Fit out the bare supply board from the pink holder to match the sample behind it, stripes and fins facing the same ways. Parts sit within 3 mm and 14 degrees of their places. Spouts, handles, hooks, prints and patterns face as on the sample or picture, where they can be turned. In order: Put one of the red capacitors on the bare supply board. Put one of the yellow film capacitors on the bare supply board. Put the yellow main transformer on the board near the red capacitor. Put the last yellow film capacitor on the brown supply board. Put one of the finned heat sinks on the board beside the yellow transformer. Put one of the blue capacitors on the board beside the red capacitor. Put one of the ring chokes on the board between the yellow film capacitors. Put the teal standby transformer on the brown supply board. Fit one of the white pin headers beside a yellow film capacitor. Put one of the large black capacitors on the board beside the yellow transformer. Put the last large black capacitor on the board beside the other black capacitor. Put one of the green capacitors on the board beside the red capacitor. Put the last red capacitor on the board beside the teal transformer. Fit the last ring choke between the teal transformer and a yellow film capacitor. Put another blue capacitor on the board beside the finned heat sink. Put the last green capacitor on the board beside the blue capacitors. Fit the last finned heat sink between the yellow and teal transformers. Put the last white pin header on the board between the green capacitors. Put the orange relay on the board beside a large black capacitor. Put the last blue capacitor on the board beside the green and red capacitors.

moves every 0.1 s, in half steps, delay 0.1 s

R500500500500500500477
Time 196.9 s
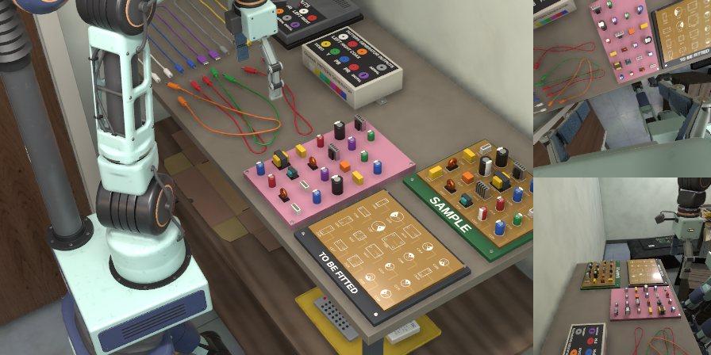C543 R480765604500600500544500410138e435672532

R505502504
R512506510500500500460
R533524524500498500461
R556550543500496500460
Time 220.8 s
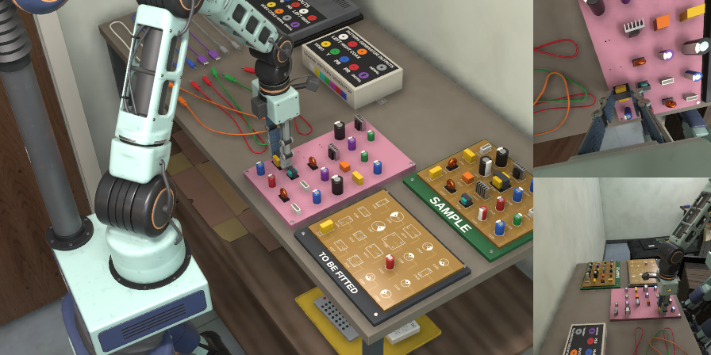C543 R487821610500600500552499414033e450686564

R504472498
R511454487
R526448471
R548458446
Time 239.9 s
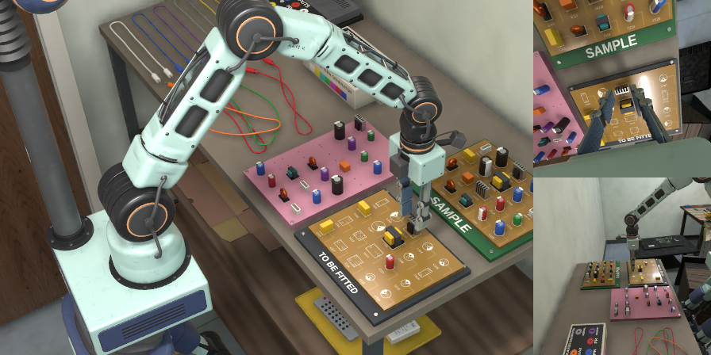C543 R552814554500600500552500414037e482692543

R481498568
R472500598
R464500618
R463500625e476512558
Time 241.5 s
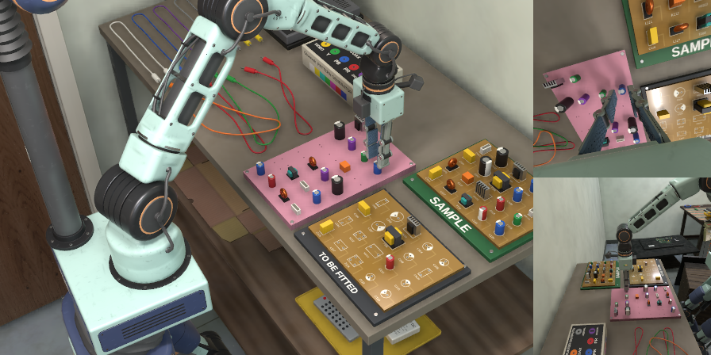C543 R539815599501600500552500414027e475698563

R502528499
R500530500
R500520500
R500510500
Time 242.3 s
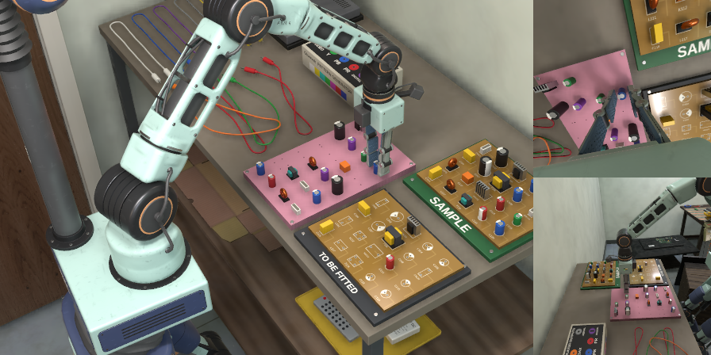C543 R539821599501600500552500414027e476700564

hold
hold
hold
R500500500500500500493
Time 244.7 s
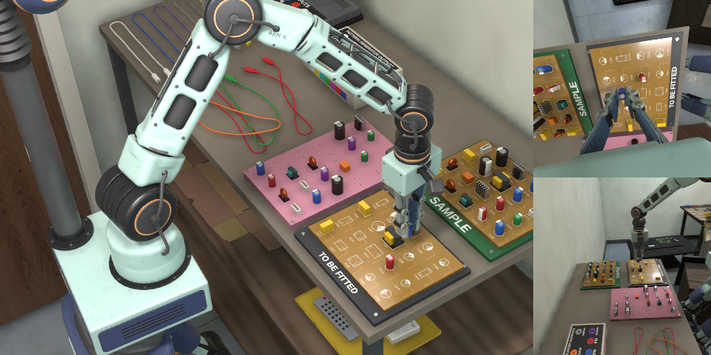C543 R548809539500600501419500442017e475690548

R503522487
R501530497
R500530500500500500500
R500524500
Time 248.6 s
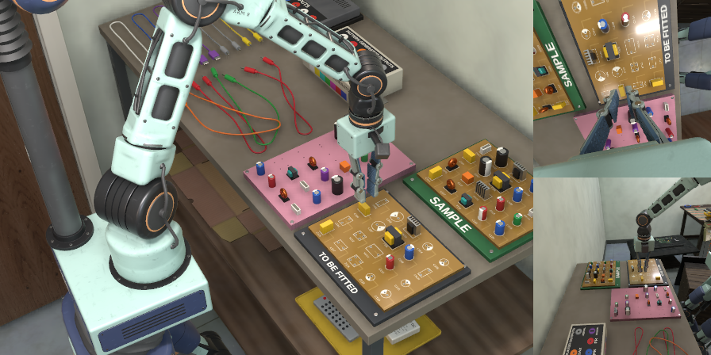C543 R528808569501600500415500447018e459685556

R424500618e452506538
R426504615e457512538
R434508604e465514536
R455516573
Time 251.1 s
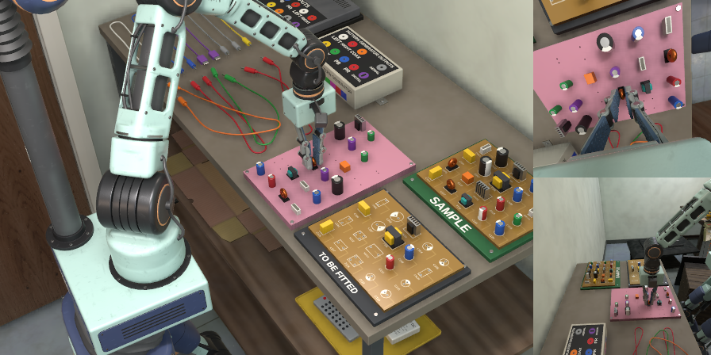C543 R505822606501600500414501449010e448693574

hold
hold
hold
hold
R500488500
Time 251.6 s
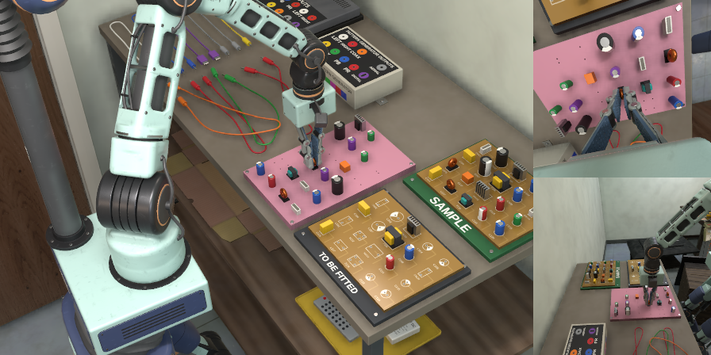C543 R505822606501600500414501449008e448693574

R501472497500496500500
R505454488500486500500
R511448474500472500500
R520458447501448502500
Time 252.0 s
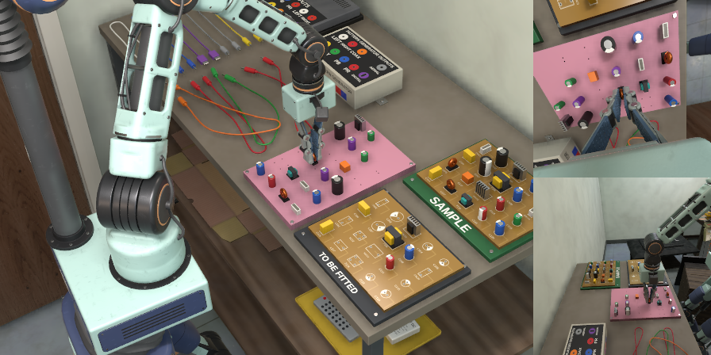C543 R505816605501600500417501445008e447690570

R527474425501424502500
R532486409500406500500
R534494401498398501500
R535500398498396501500
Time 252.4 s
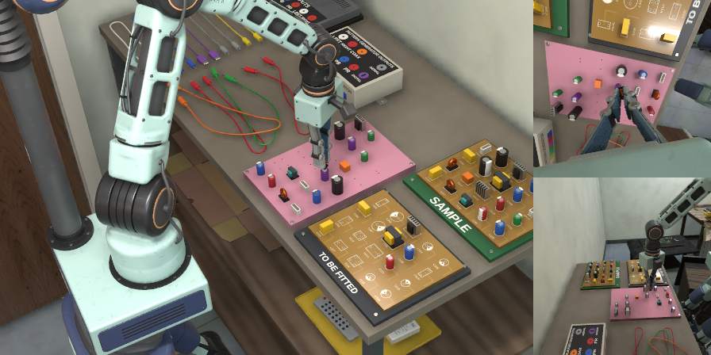C543 R510810591500600501455501411008e451683558

R535502403500398500500
R529500413499406498500
R523500427499422498500
R516506453498448501500
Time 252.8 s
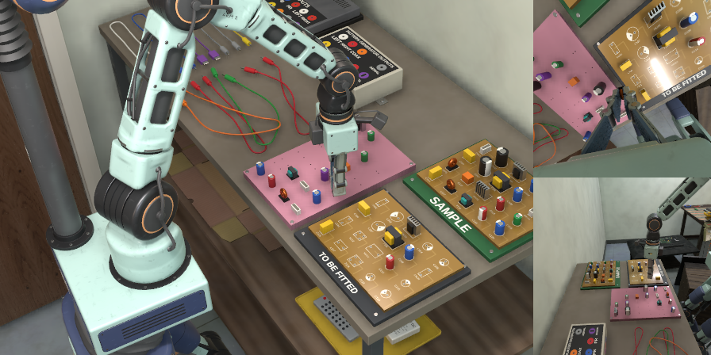C543 R517810570500600501527501404008e458680545

R509514475498472501500
R504524491
R499530498499496498500
R500528500
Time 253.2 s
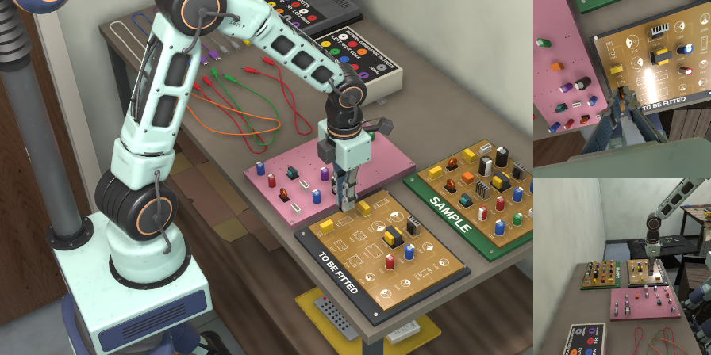C543 R519813563500600500550500414008e461681543

R500524500
R500514500e506508511
R500508500e500504509
hold
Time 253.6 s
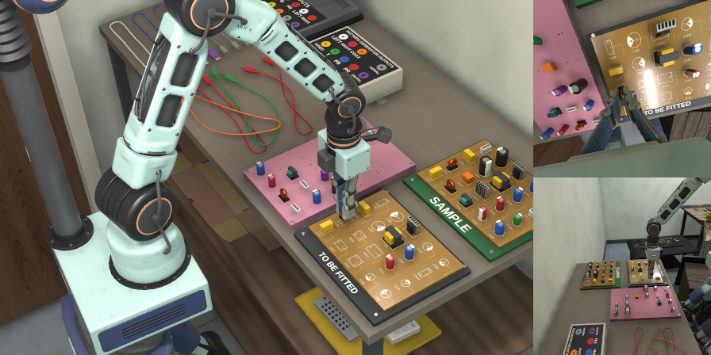C543 R519818563500600500551500414008e463682545

hold
hold
R499502503
R499506503
R500508500
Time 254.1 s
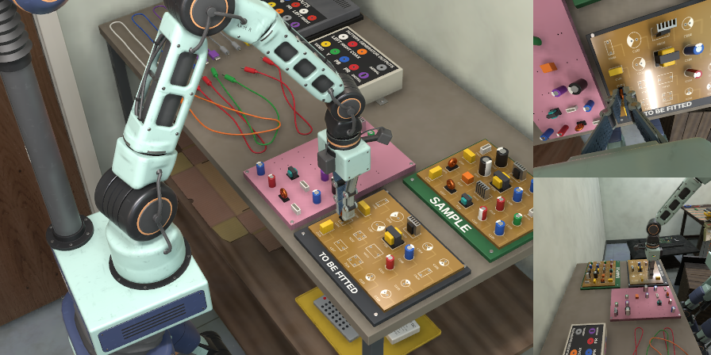C543 R519818563500600500551500414008e464683546

R500510500
R500510500
R500510500
hold
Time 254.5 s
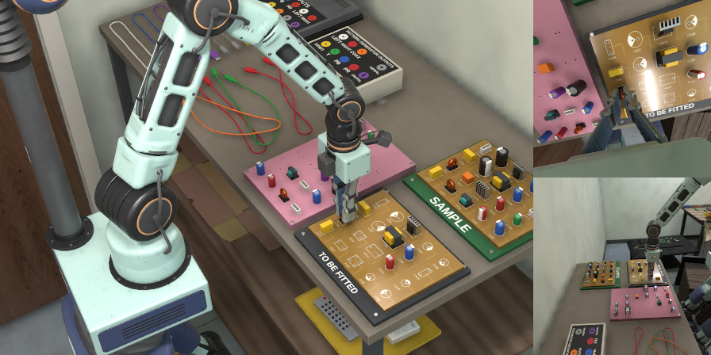C543 R519820563500600500551499414008e465684547

hold
R500500500500500500510
R500500500500500500508
hold
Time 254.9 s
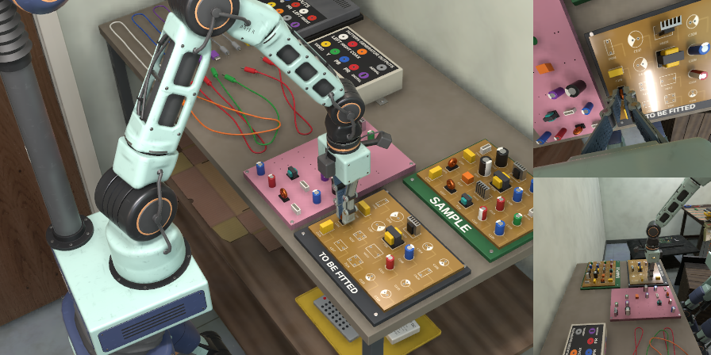C543 R519821563501600500551500414008e465684547

hold
hold
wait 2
R500488500
R500478500
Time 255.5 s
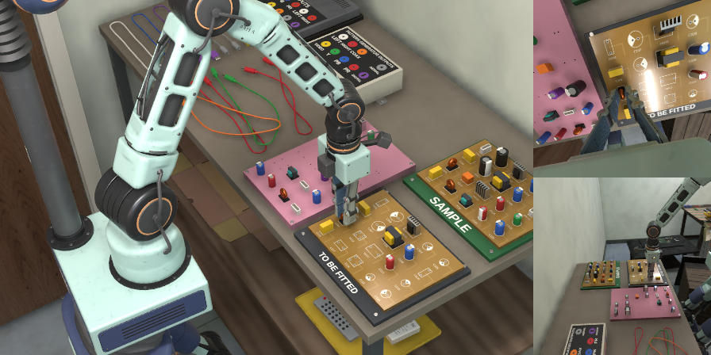C543 R519821563501600500551500414016e465684547

R500470500
R497468504500500500515
R489478514
R476490533
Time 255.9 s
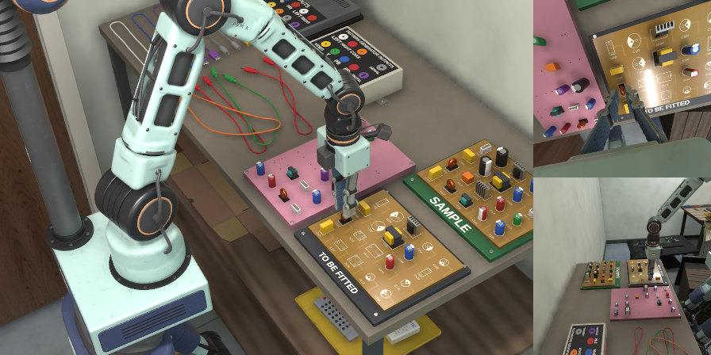C543 R519815563501600500551500414017e461681545

R454498564
R435498592
R422500610
R419500614
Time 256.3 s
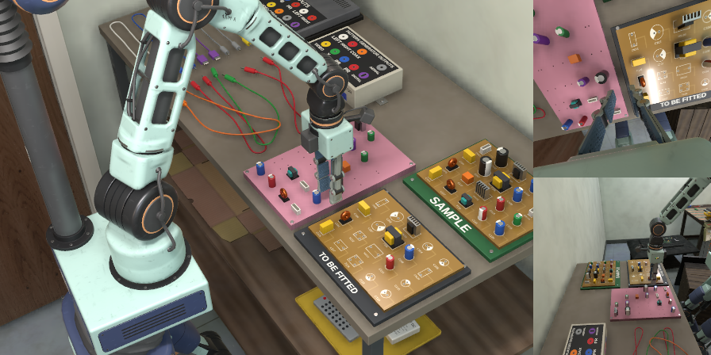C543 R510814576501600500551500414031e456680548

R430500599
R446500578
R468506543
R485510519
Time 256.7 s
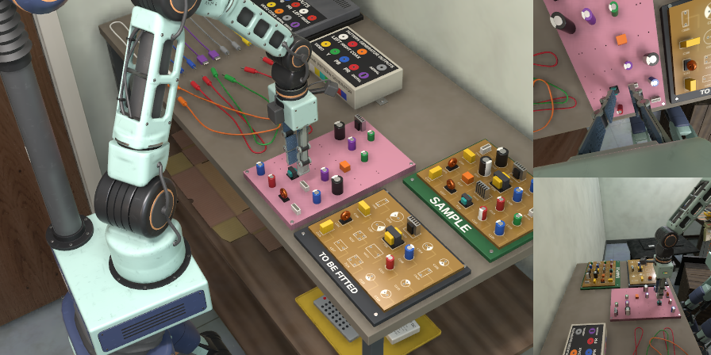C543 R495814597501600499551499414031e450682555

R497512504
R500512500
R502508499
R501504502
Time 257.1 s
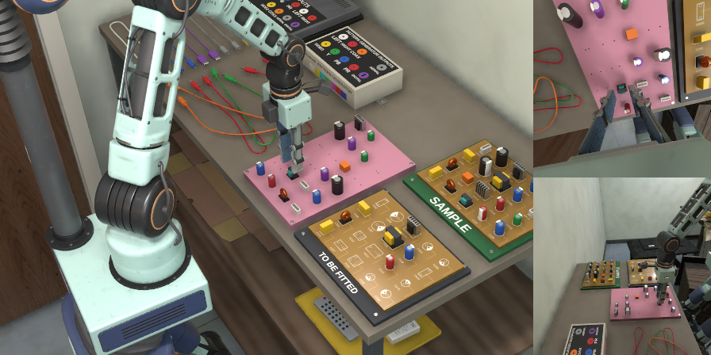C543 R494816600501600500551499414031e450683557

hold
hold
hold
R499514498
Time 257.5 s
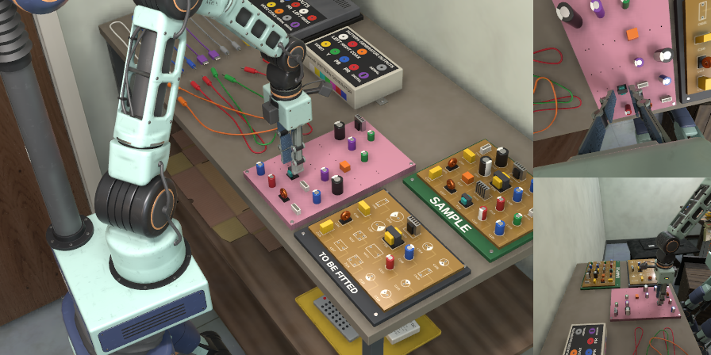C543 R494817600501600500551500414031e450683558

R499526498
R500526500
R500518500
hold
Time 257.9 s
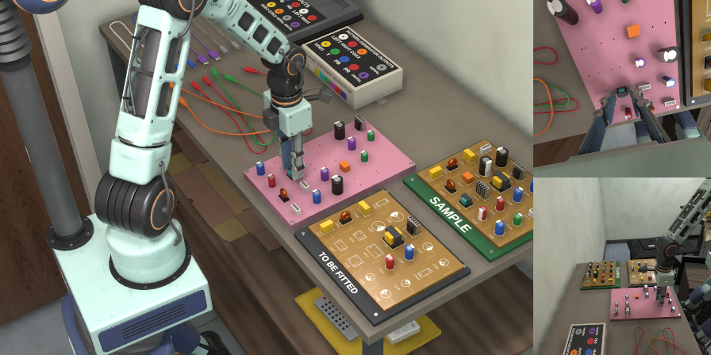C543 R494821600501600500551500414031e452685560

hold
R502500499500498500484
hold
hold
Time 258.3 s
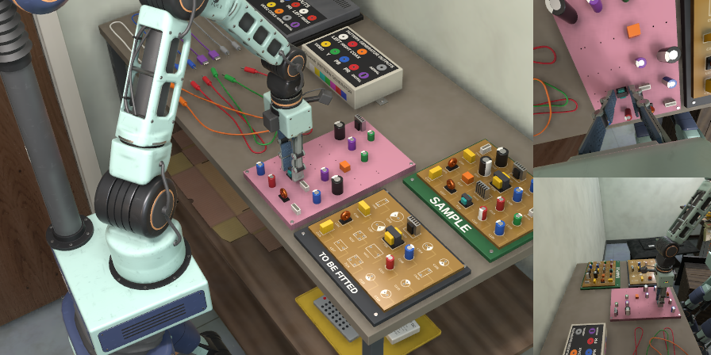C543 R494822600501600500552500414027e452685560

hold
hold
R500502500500502500492
hold
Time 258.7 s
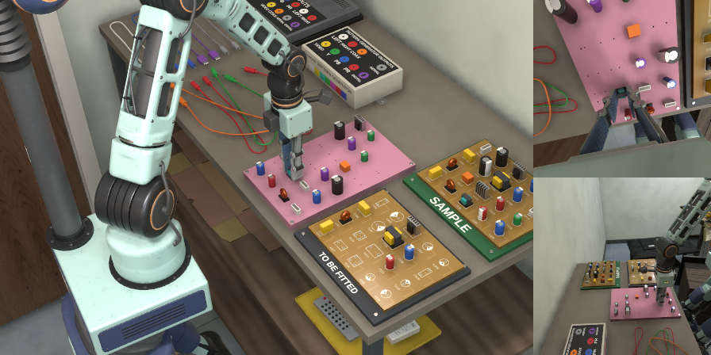C543 R494822600501600500552500414021e452685560

hold
R500488500
R501474497
R508460485
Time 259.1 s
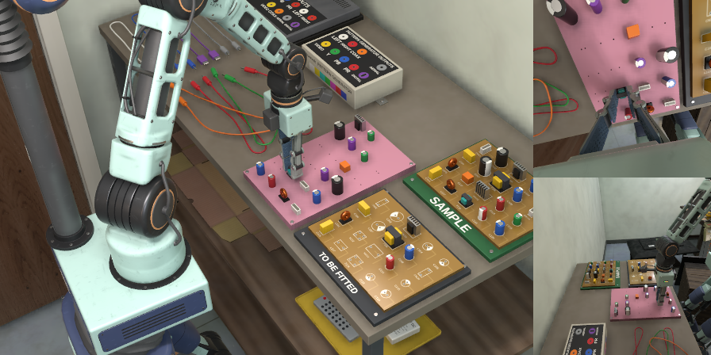C543 R494820600501600500551500414021e452685560

R516454465
R532464432
R545480400
R555492379
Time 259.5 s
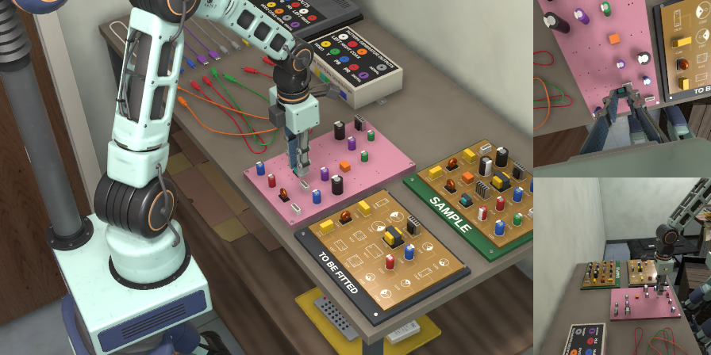C543 R499812589501600500551500414021e450680551

R558498373
R559500370e518494466
R561500369
R556500374
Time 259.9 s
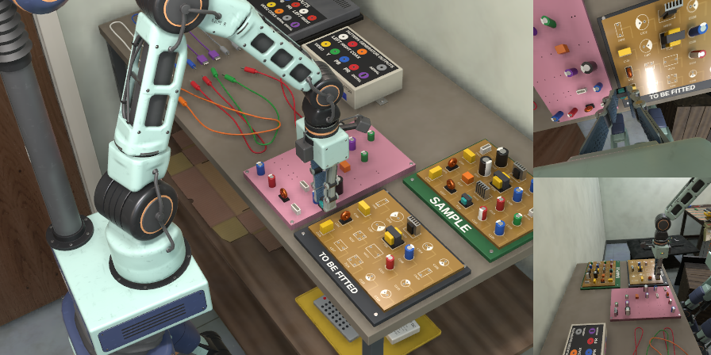C543 R511811561500600501551501414021e454677541

R555502379
R542504406
R530508435
R515516468
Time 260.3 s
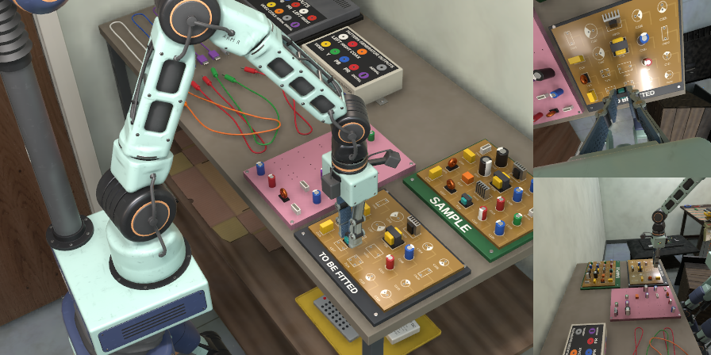C543 R521812538500600501551501414021e460678535

R506524490
R502524499
R500520500
R500514500
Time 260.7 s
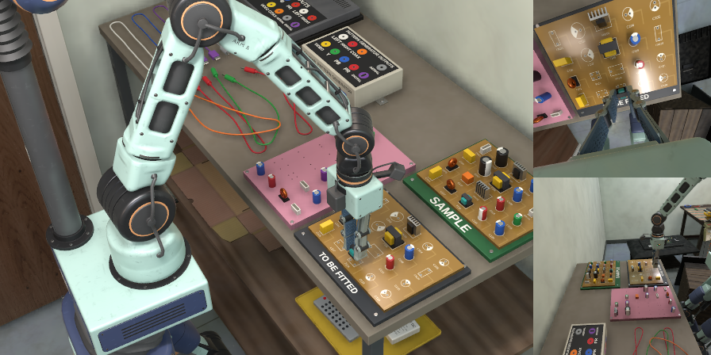C543 R522817536500600500551500414021e465680535

R501508502
hold
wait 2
R498502501
R498506501
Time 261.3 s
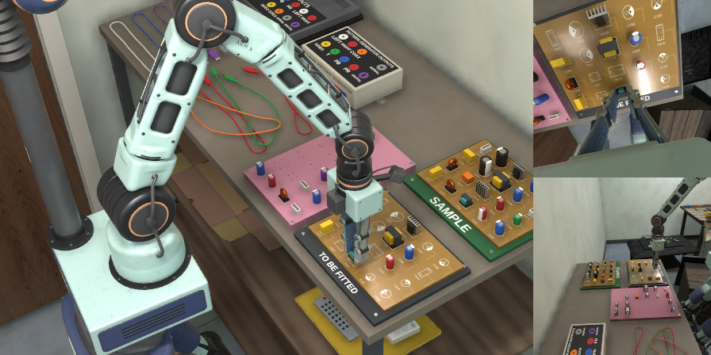C543 R522818536501600500551500414021e466681535

R500510500
R500510500
R500510500
R500508500
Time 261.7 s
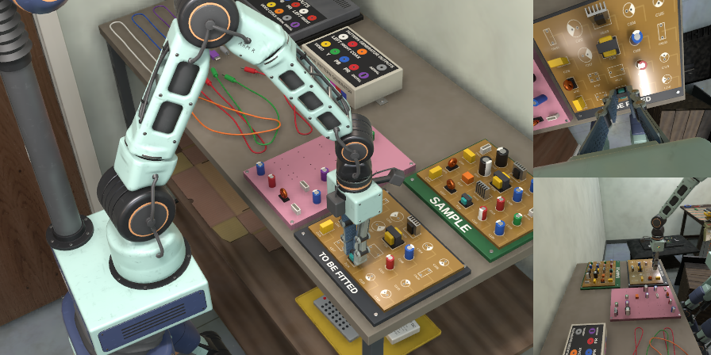C543 R522820536500600500551500414021e467681536

hold
R500502500
hold
hold
R500500500501498502510
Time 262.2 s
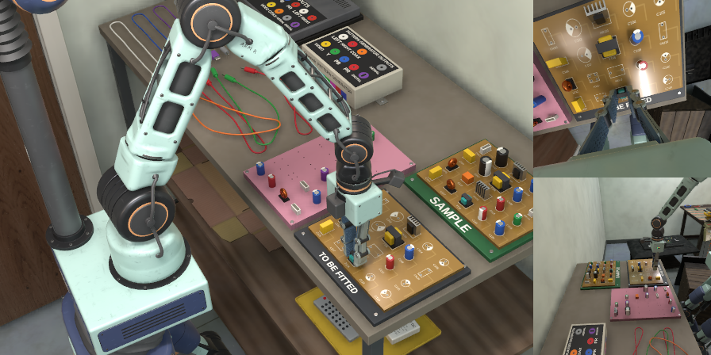C543 R522821536501600500551499414021e468682536

R500500500501498502508
R500500500500500500500
hold
hold
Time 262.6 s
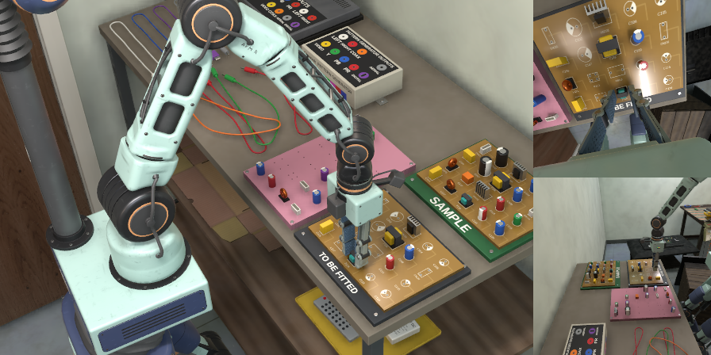C543 R522821536500600500551500414029e468682536

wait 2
R500486500
R500472500
R499458503
R495452512
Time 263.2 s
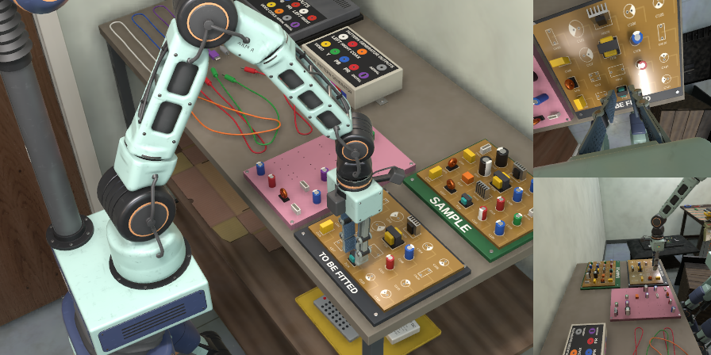C543 R522818536500600500551500414029e466680535

R484462540
R472476568
R458490598
R449496619
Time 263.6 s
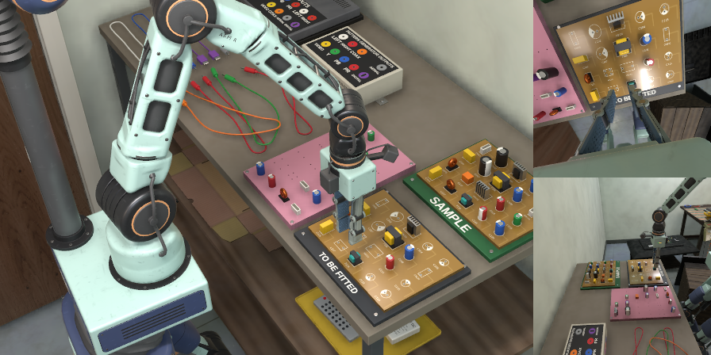C543 R519810544500600500551500414029e458677535

R444500630
R444502630
R445504625
R452508608e485512546
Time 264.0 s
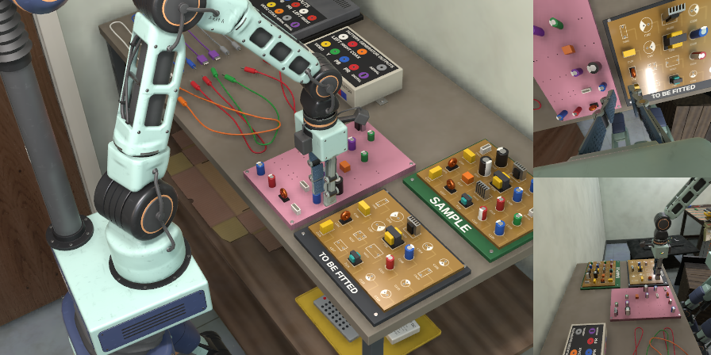C543 R508809571501600499551499414029e453677542

R466516578
R480524549
R493524522
R498520505
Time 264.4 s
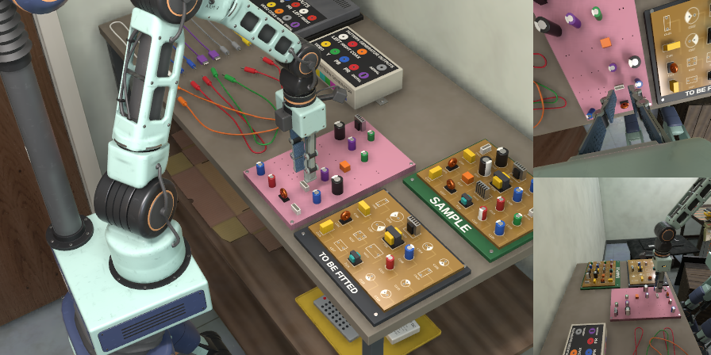C543 R500813589500600499552499414029e451680551

R500514500
R500508500
hold
hold
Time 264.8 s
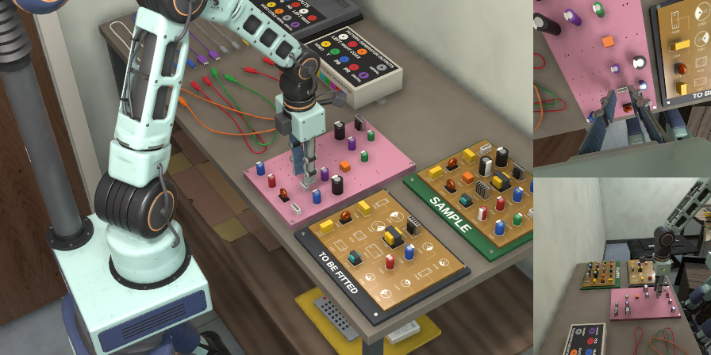C543 R500816590500600500551500414029e452682553

R500512500
R500524500
R500528500
R499526498
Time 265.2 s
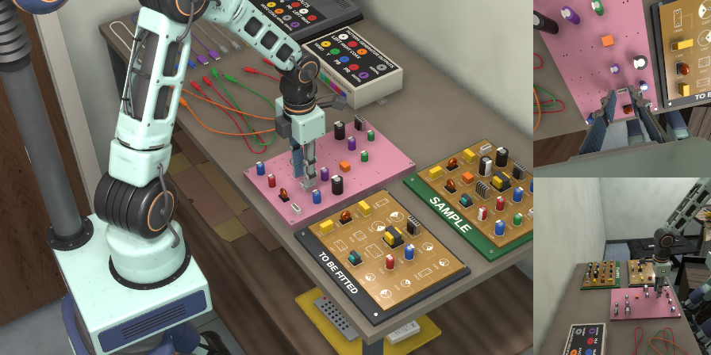C543 R500818590500600500551500414029e454682555

R500518500
R500510500
R500504500
hold
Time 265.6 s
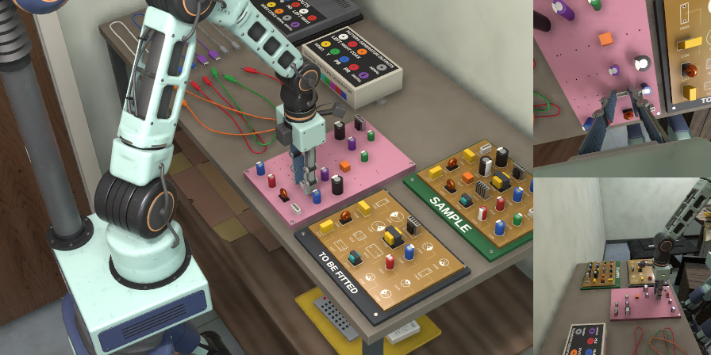C543 R500822589500600500551500414029e455684557

hold
R500500500500500500488
hold
R500502500
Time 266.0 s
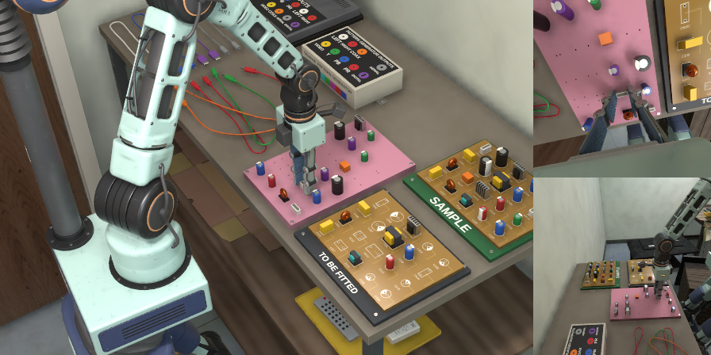C543 R500823589500600500551500414024e456684557

hold
hold
R500502500500500500492
hold
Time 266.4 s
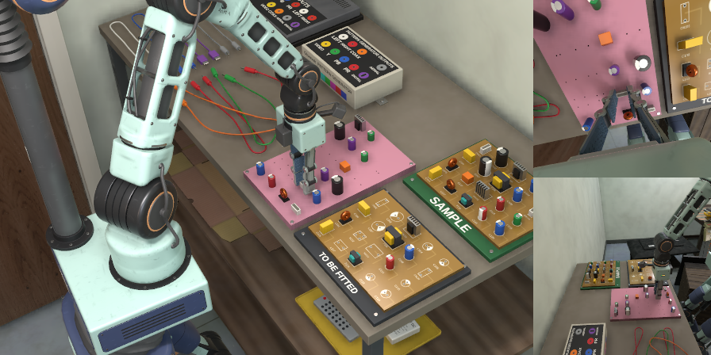C543 R500823589500600500551500414023e456684557

hold
R502488499
R502472499500498500500
R510454497500488500500
